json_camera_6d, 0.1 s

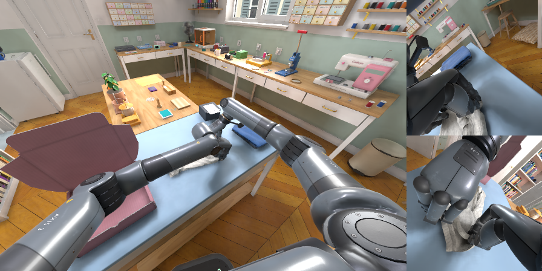R 57 38 766, -1 73 68, -95 21 -23, 0, tips 16 38 124, 24 51 125, 6 51 126, -13 47 121. L 97 107 689, 2 74 67, -84 37 -39, 0, tips 14 -37 123, 24 -49 124, 6 -52 124, -13 -48 121. Base. Head -14 43. Camera 579, 0 -73 -68
{"right": {"position": [0.057, 0.038, 0.766], "rotation": [0.310, 0.650, -0.694, -0.951, 0.205, -0.233], "gripper": 0.000, "thumb": [0.016, 0.038, 0.124], "index": [0.024, 0.051, 0.125], "middle": [0.006, 0.051, 0.126], "ring": [-0.013, 0.047, 0.121]}, "left": {"position": [0.097, 0.107, 0.689], "rotation": [0.541, 0.557, -0.630, -0.841, 0.374, -0.391], "gripper": 0.000, "thumb": [0.014, -0.037, 0.123], "index": [0.024, -0.049, 0.124], "middle": [0.006, -0.052, 0.124], "ring": [-0.013, -0.048, 0.121]}, "base": [0.000, 0.000, 0.000], "head": [-0.250, 0.750]}

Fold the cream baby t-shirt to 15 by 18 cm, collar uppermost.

{"right": {"position": [0.057, 0.038, 0.766], "rotation": [0.310, 0.650, -0.694, -0.951, 0.205, -0.232], "gripper": 0.000, "thumb": [0.019, 0.058, 0.116], "index": [0.023, 0.041, 0.121], "middle": [0.006, 0.045, 0.122], "ring": [-0.013, 0.050, 0.121]}, "left": {"position": [0.098, 0.107, 0.689], "rotation": [0.541, 0.557, -0.630, -0.841, 0.374, -0.392], "gripper": 0.000, "thumb": [0.020, -0.061, 0.113], "index": [0.023, -0.034, 0.117], "middle": [0.006, -0.044, 0.120], "ring": [-0.012, -0.048, 0.121]}, "base": [0.000, 0.000, 0.000], "head": [-0.248, 0.749]}
